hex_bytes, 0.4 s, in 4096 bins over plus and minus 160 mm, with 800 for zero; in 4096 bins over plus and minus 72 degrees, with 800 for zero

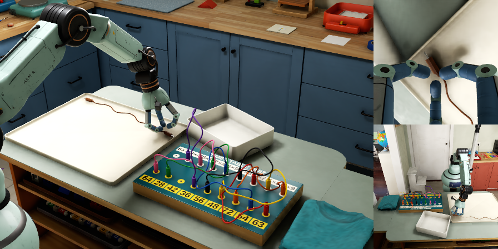R -91 841 1465, 26 96 -11, -92 28 28, 17, tips 0 -18 130, 13 7 129, -14 8 129. Base. Camera 1669, -1 49 87, 100 2 0

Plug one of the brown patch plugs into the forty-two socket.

84274F83793E83F918D5D8008048108218178177EB812816800800800
